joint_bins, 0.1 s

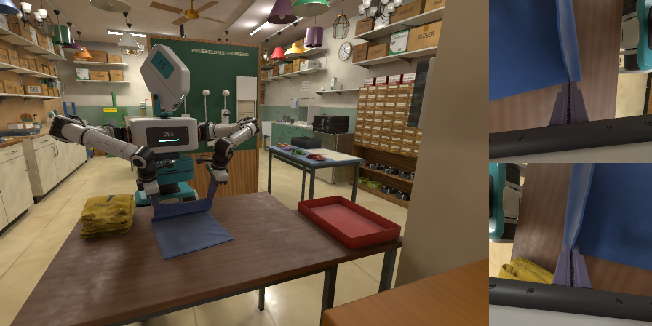R joints 107 31 -118 92 -50 79 -39, 395 -121 893, -40 17 -90, 91 -2 -41, 3. L joints 101 25 -107 83 124 -90 -37, 416 105 906, -41 -8 -91, -91 2 41, 3. Torso joints 319. Base. Camera 1370 -261 1306, -85 48 -24, 49 87 0

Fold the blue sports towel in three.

124 124 128 119 129 131 124 3 124 124 128 118 128 125 123 7 128 128 128 128
